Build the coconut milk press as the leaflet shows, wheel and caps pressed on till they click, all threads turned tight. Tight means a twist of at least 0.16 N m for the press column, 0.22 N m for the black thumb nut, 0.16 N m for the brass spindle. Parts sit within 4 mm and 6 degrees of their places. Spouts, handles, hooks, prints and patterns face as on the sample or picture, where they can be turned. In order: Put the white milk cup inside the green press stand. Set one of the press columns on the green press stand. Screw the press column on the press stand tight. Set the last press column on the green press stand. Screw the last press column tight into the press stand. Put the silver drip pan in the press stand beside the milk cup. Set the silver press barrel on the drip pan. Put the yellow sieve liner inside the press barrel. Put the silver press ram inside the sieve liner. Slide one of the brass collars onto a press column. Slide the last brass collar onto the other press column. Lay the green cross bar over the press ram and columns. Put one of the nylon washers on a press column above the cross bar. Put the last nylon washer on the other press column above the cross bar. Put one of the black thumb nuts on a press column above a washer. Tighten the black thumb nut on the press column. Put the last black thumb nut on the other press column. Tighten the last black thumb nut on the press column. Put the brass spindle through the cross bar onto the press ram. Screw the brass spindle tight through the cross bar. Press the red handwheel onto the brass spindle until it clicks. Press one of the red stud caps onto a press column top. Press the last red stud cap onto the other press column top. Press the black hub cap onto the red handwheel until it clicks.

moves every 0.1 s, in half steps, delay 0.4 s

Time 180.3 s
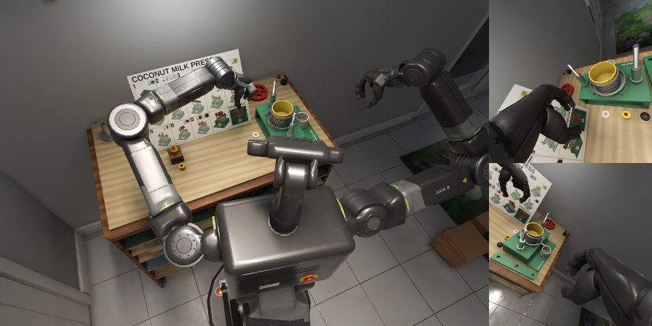C556 R596663423500600500463500593028t515525624i524568625m507568625r490540566l478540559e653659357 L494692447502600500456500410037t515480625i524428626m507428625r490460566l478461559e424642372

L393488485499448502500e471484459
L390490485499446502500e473488460
L390490485499446502500e477492465
L390488485499446502500e481492470
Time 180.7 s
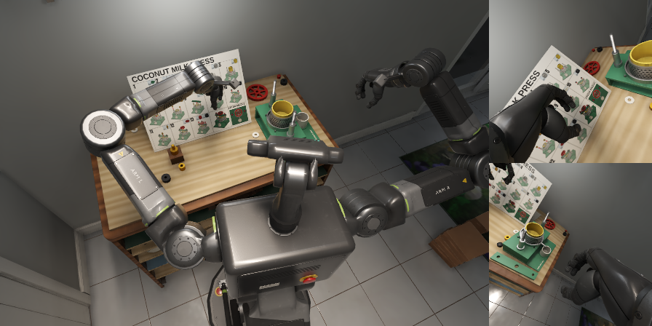C556 R596663423500600500463500593028t515525624i524568625m507568625r490540566l478540559e653659357 L470690445502600501496501400035t515478624i524428626m507428625r490460566l479461559e415637361

L392488486499448502500e483494474
L392488486499450502500e486498477
L392490486499456502500e484502476
L391490488499464502500e480506474
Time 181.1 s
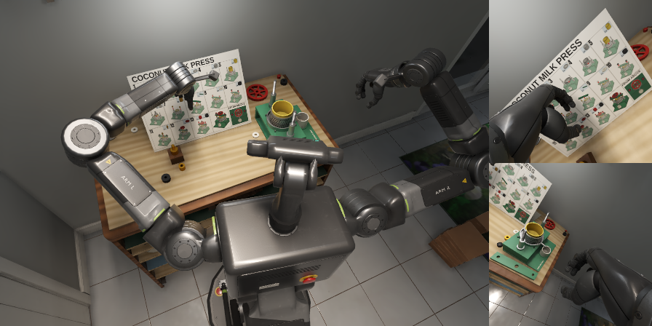C556 R596663423500600500463500593028t515525624i524568625m507568625r490540566l478540559e653659357 L450688442501600500531500405036t515478625i524428626m507428625r490460566l479461560e410636355

L391488488500476500500e475512471
L390490485500488500500e473514467
L388490484
L390490485
